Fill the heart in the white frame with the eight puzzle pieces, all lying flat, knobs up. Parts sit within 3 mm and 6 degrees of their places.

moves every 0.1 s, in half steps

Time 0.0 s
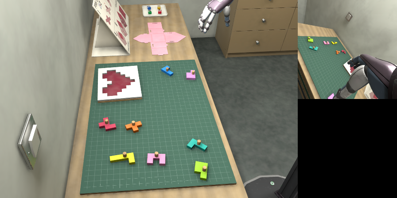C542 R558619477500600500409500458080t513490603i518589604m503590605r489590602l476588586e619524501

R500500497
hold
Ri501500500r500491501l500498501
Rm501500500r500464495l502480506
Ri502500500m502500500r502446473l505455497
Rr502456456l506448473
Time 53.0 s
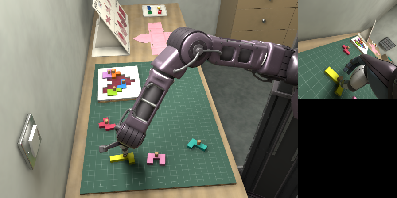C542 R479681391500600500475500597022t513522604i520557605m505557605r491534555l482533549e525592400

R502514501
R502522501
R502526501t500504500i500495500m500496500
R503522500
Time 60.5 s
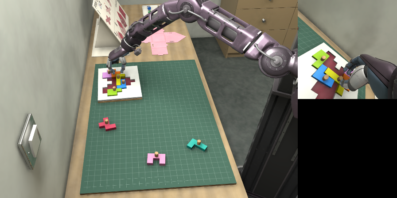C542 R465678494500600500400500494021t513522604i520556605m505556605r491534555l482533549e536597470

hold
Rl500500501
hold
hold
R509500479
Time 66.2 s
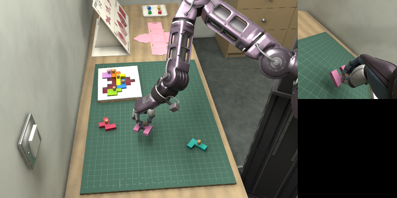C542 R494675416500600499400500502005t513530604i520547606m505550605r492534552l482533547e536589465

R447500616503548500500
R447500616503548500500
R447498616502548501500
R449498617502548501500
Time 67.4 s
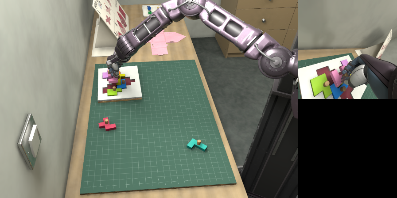C542 R463675484500600499444501583005t513530604i520547606m505550605r492534552l482533547e535594467

R482516539503518500500
R491518518503510500500
hold
hold
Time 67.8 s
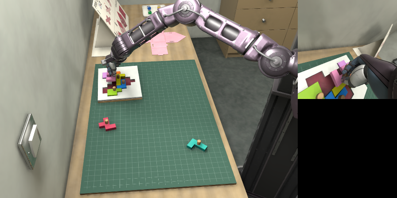C542 R461678488500600500449500586005t513531604i520547606m505550605r492534552l482533547e532599466

R502498497
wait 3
R502498497
hold
R502498497
hold
hold
R502500497502498501500t500503499i499498499m500497499
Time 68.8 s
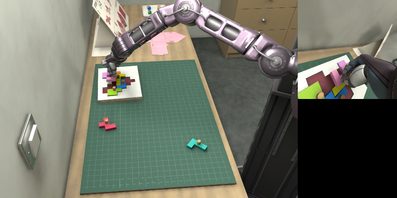C542 R461678488500600500449500586005t513531604i520547606m505550605r492534552l482533547e532599465

R502506494505494504500
R501510493506492505500
R501510493
R501510496
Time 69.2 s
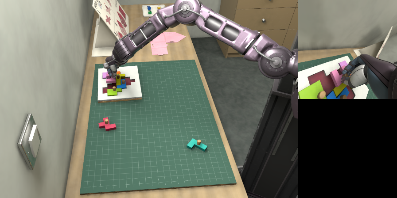C542 R461679487498600503446496584005t513530604i519547605m505549605r492534552l482533547e532599465

R502512497
R501512498
R501512498
R501510498
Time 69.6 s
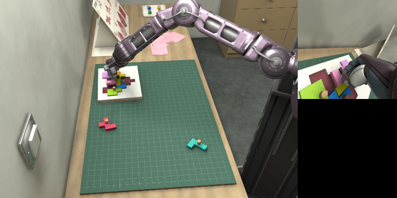C542 R461682487498600503446496584005t513530604i519547605m505549605r492534552l482533547e531600464

R504508498
R504506498
R504508498
R501510498
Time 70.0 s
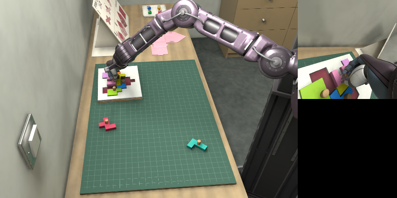C542 R461684487498600503446496584005t513530604i519547605m505549605r492534552l482533547e531601464

R501512498
R501512498
R501510498
R500498497
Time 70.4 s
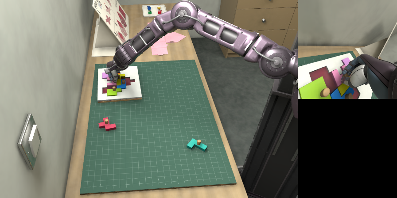C542 R461686488497600503446496584005t513530604i519547605m505549605r492534552l482533547e530602464

hold
R502494497
hold
hold
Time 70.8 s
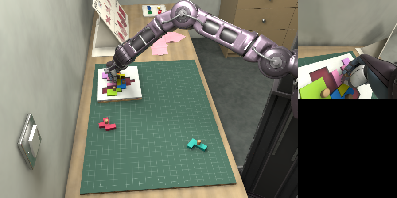C542 R461685487498600503446496584005t513530604i519547605m505549605r492534552l482533547e530602464

hold
R501500498
R501502498
R501504498
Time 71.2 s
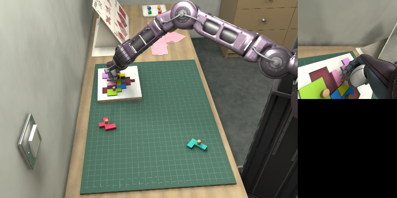C542 R461685488498600503446496584005t513530604i519547605m505549605r492534552l482533547e530602464

hold
hold
R502500497t500503499i500499499m500498499
R502498497t500501500i500499500m500499500
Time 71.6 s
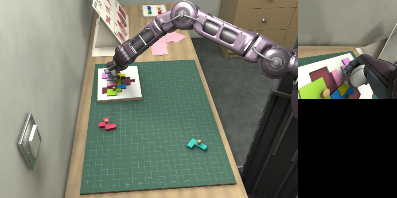C542 R461686488498600503446496584005t513530604i520547605m505549605r492534552l482533547e530602464

Rt500499500i500501500m500501500
Rt500496500i500503500m500503500
R501494498t500495500i500505500m500505500
R501488498t500493500i500510500m500508500r500500502l500500501
R501476498498500499500t500495500i500507500m500505500
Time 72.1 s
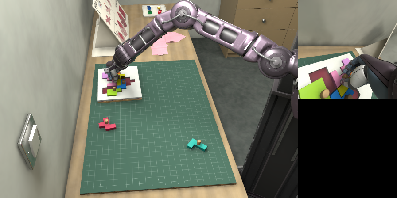C542 R461685488498600503446496584016t513525604i520552605m505554605r492534552l482533547e531602464

R504466498497500498500
R504462498497500498500r500500502l500500501
R501468498495500496500l500500501
R501482498l500500501
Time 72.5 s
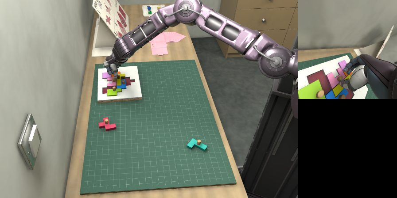C542 R461678488500600501446499584022t513522604i520557605m505557605r492534555l482533548e533598466

Rl500500501
Rl500500501
hold
hold
Rl501500501 B497499501
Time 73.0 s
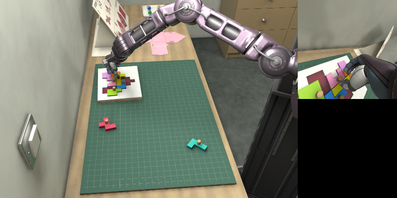C542 R461677488500600500446500584022t513522604i520557605m505557605r492534555l482533549e533598466

B489495506
B477490512
B464484518
B454480523
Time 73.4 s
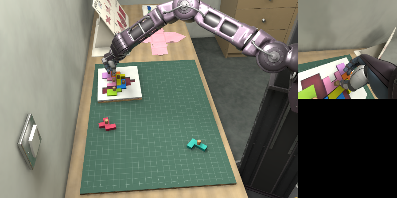C542 R459677492500600501443500582022t513522604i520557605m505557605r492534555l482533550e532598472

B446476527
B442474529
R502498497 B440473531
B441474531
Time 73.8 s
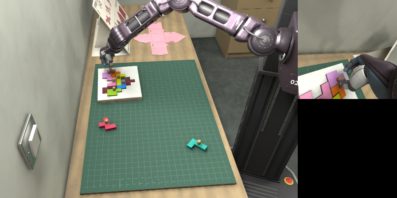C542 R453678503500600500436500577022t513522604i520557605m505557605r492534555l482533550e528598488

B444475529
B450478525
B459482520
B470487515
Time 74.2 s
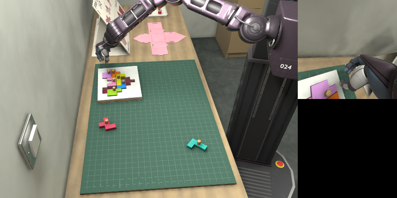C542 R448678512500600500431500572022t513522604i520557605m505557605r492534555l482533550e523598503

B483493509
hold
hold
hold
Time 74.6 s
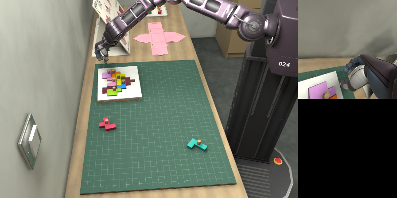C542 R448677512500600500430500571022t513522604i520557605m505557605r492534555l482533550e522598506

hold
hold
hold
hold
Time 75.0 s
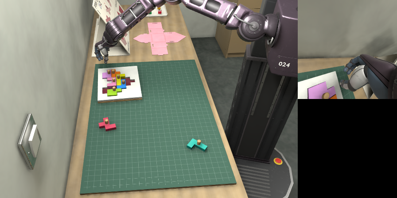C542 R447678513500600500430500571022t513522604i520557605m505557605r492534555l482533550e522598506

hold
R504498488500492500500
R506498477500482500500
R508498461500468500500
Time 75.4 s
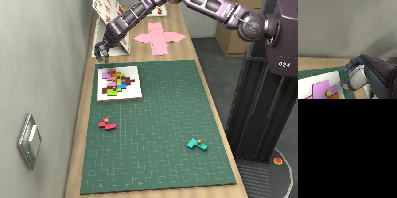C542 R448677510500600500424500565022t513522604i520557605m505557605r492534555l482533550e523597506

R509500446500456500500
R512500433500448500500
R512498426500442500500
R515498423500438500500
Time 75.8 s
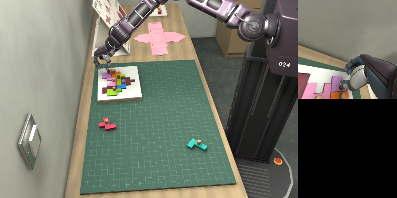C542 R449677499500600500408500539022t513522604i520557605m505557605r492534555l482533550e524595508

R515500423500436500500
R513500421497436500500
R513500421497436500500
R513500421500436500500
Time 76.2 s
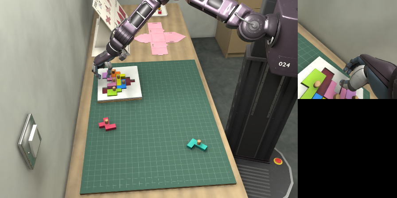C542 R452677482500600500401500489022t513522604i520557605m505557605r492534555l482533550e525594509

R515500423500438500500
R513498421500436500500
R513498424500436500500
R515500423500436500500
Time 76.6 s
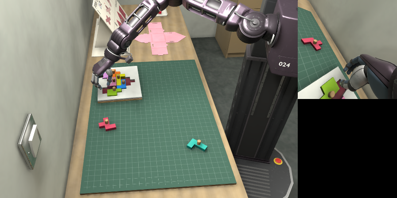C542 R454677466500600500414500448022t513522604i520557605m505557605r492534555l482533550e524601511

R514500420500436500500
R513500421500436500500
R513500421500436500500
R515500423502436501500
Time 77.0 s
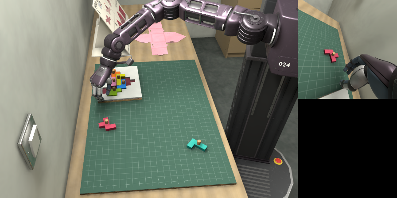C542 R456678451501600500445500417022t513522604i520557605m505557605r492534555l482533550e520612508

R515498423502436501500
R515498423502436501500
R513500424499436502500
R511504430499442502500
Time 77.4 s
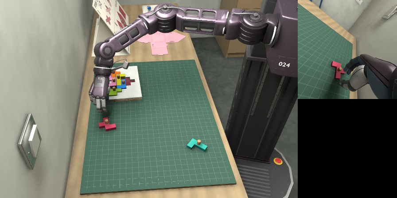C542 R459678436500600500486500401022t513522604i520557605m505557605r492534555l482533550e515619495

R510508442500452500500
R508514461502468501500
R506518477500480500500
R503514492
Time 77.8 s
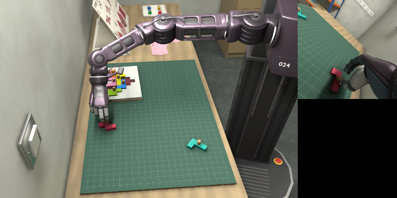C542 R460681428500600500507500400022t513522604i520557605m505557605r492534555l482533550e513623482

hold
hold
R504498501
hold
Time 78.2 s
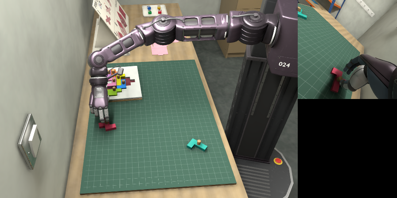C542 R460681428500600500507500400022t513522604i520557605m505557605r492534555l482533550e513624481

hold
R503506500
R503514502502500501500
R503524502
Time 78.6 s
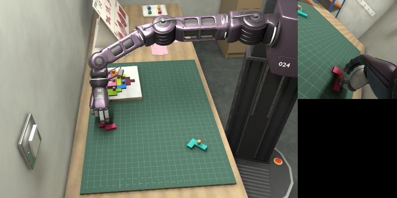C542 R460683428500600500507500400022t513522604i520557605m505557605r492534555l482533550e513624480

R503526500t500505500i500496500m500495500
R504522498
R504514498i500496500m500495500
R504506501t500504500i500496500m500494500
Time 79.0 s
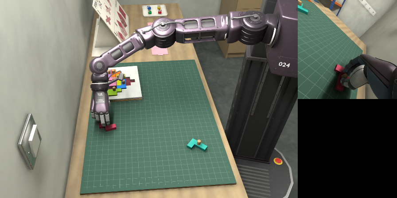C542 R460687428500600500507500400013t513526604i520553605m505552605r492534555l482533550e513626479

Rt500504500i500496500m500495500
Rt500504500i500496500m500494500
Ri500495500m500498499
Rt500499500i500495500m500499499
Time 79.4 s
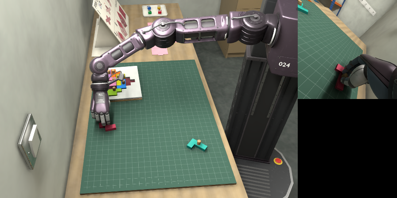C542 R460687428500600500507500400007t513528605i520548606m505548606r492534555l482533550e513626479

Rt500502499i500499500m500498499
Rt500506498m500496499r500500499l500500499
Rr500500498l500500498
Ri500499499
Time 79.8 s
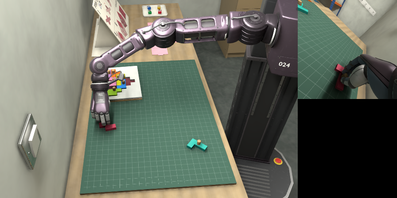C542 R460687428500600500507500400006t513529604i520548606m506547606r492534554l482533549e513626479

Rt500505499r500500498l500500498
hold
Rr500501498
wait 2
R504480501
R503460502499502502500
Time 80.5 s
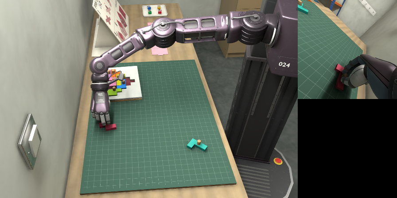C542 R460687428500600501507501400006t513529605i520548605m506547606r492534552l482533547e513625479

R505440509499514502500
R508436519500528500500
R511450529500544500500
R512474537500556500500
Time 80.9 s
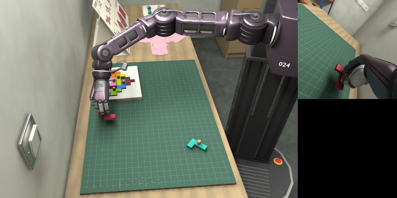C542 R461675432499600501489500401006t513529605i520548605m506547606r492534552l482533547e515620492

R514492541498562499500
R515498542498564499500e522474566
R516498541498564499500e523474556
R515498539498564499500
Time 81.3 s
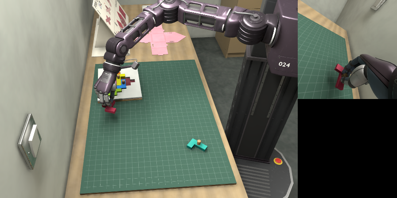C542 R463675440500600500448500414006t513529605i520548605m506547606r492534552l482533547e519614507

R513498538500564500500
R513500538500566500500
R513500538500566500500
R512498540500566500500e512492520
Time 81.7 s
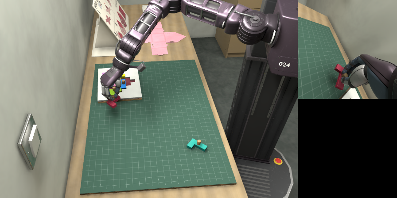C542 R466674448500600500416500445006t513529605i520548605m506547606r492534552l482533547e523607512

R511498541500564500500e511498519
R512500540500564500500
R512500540500566500500
R512500540500566500500
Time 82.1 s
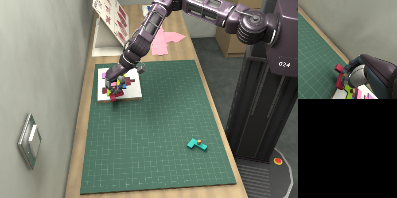C542 R468674457500600500401500486006t513529605i520548605m506547606r492534552l482533547e525606515

R512498540500566500500
R512500540500564500500
R513500538500564500500
R513500538500562500500e494484482
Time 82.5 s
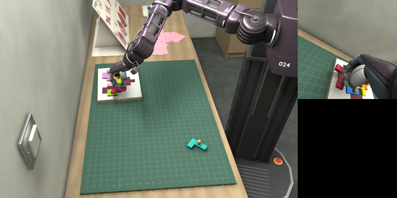C542 R470674466500600500405500531006t513529605i520548605m506547606r492534552l482533547e524606514

R513498538500564500500e493468474
R514498541501564498500e492464468
R512500540501564498500e491468465
R512500540500564500500e493472467
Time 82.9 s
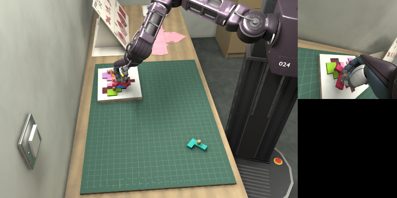C542 R472674474500600500428500569006t513529605i520548605m506547606r492534552l482533547e523600509

R512500540500564500500e494470465
R514498541500564500500e496470464
R512498540500562500500e495470461
R512500540500562500500e494478462
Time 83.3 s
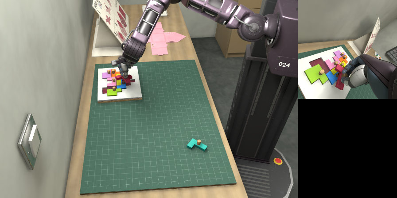C542 R474675482500600500465500594006t513529605i520548605m506547606r492534552l482533547e522593502

R512502537500560500500e493484464
R510506533500554500500e493492467
R507512523500538500500e493502474
R506516515501522498500e492510484
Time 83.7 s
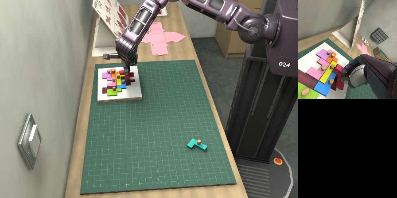C542 R476676489500600499501501600006t513529605i520548605m506547606r492534552l482533547e521591495

R505512506501510498500
hold
R501500498502500501500
hold
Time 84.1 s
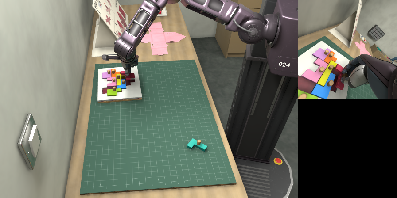C542 R476678490500600500506500600006t513529605i520548605m506547606r492534552l482533547e520592494

Rt501504499i499498499l500500499
R501502498502498501500
R502506497503494502500e497500490
R502510497504492501500e497500485
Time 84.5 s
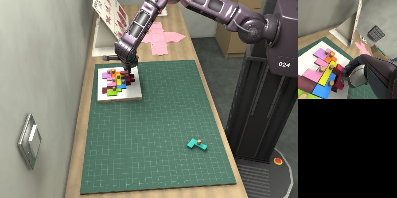C542 R476678490499600501504499600005t514529605i520548605m506547606r492535551l482533546e520592493

R502510497e495502484
R504512498e495504486
R503510500e496504489
R501510498e496506489
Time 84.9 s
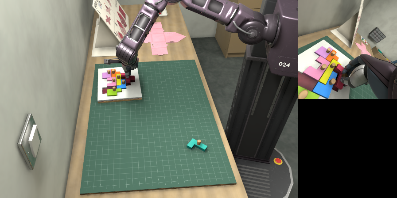C542 R476681490499600503502497600005t514529605i520548605m506547606r492535551l482533546e520592491

R501510498e496506489
R501510498e496506489
R500508500e496504489
R500508500e497504490
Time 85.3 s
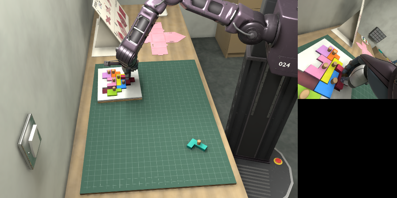C542 R476683490499600503502497600005t514529605i520548605m506547606r492535551l482533546e519592488

R500510500e496508489
R501512498e496508492
R503510500
R503508500t499505499i500499500m500498499
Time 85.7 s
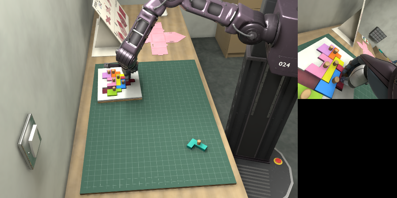C542 R476685490499600503502497600005t514529605i520548605m506547606r492535551l482533546e518593487

R503506500
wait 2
R503500500t499502499m500499499
R503498500t500501500i500499500m500499500
Rt500498500i500502500m500502500
R501498498t500496500i500504500m500504500
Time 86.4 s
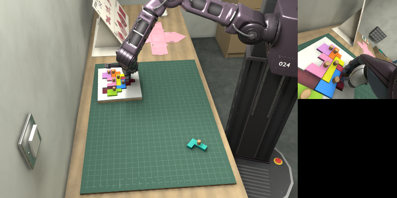C542 R476686490499600503502498600006t513529605i520549605m506548606r492535551l482533546e518594487

R501494498t500492500i500509500m500510500r500500501l500500501
R501488498i500506500r500500502
R503476500t500496500i500504500m500505500r500499502
R503466500497500500500t499499500m499501500r500499502l500500501
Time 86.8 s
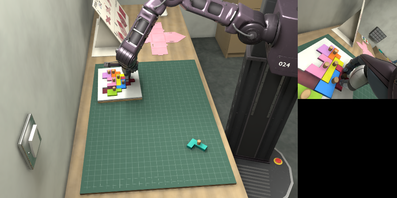C542 R476683490499600503502497600022t513522605i520556605m506557606r492534553l482533547e519592487

R502464501496500499500r500500502l500500501
R502470501496500499500r500500502l500500501
R503482500l501500501
Rl501500501
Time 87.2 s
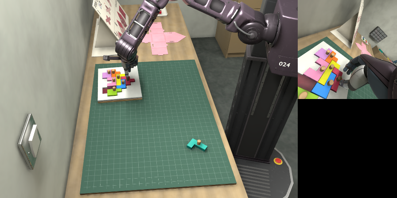C542 R476678490500600500501500600022t513522605i520556605m505557606r492534555l482533548e521587488

hold
Rl500500501
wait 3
R501500498
hold
hold
R501498498
hold
hold
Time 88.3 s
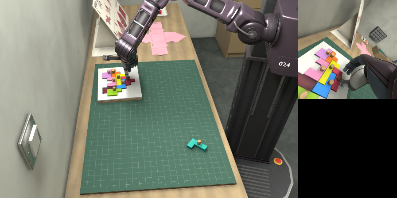C542 R476678490500600500502500600022t512522605i520556605m505557606r492534555l482533550e521588488

R511500489500494500500
R521500476500488500500
R534498456500478500500
R544498440500472500500
